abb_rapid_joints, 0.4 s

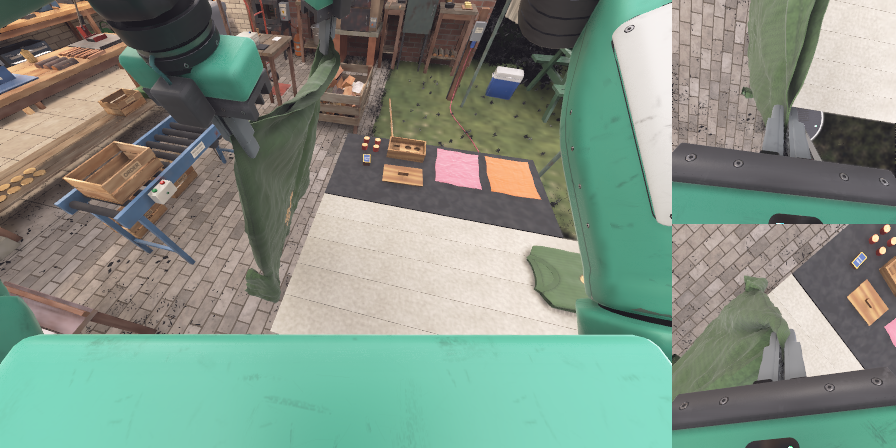R joints 122 -2 -120 45 128 -76 173, 774 24 732, 28 12 -95, 71 -69 13, 3. L joints 114 39 -69 128 112 -102 79, 389 120 733, 25 -6 -97, -25 -97 0, 3. Torso joints 934. Base. Head 0 54. Camera 130 0 915, 58 0 -81, 0 -100 0
T_ROB_R: MoveAbsJ [122.0,-1.5,-120.2,45.3,127.9,-76.3,173.0], vmax, fine, tool0;
T_ROB_R: g_MoveTo 2.7;
T_ROB_L: MoveAbsJ [114.2,39.0,-69.4,128.2,112.5,-102.2,79.5], vmax, fine, tool0;
T_ROB_L: g_MoveTo 2.8;
Set_torso [934.2];
Set_base [0.0,0.0,0.0];
Set_head [0.0,54.1];

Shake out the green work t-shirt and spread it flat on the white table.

T_ROB_R: MoveAbsJ [121.6,-2.1,-120.2,44.4,127.9,-76.5,172.7], vmax, fine, tool0;
T_ROB_R: g_MoveTo 0.0;
T_ROB_L: MoveAbsJ [114.0,39.6,-69.4,128.1,112.4,-102.3,79.0], vmax, fine, tool0;
T_ROB_L: g_MoveTo 0.2;
Set_base [-0.2,-0.4,0.0];
Set_head [0.0,53.9];
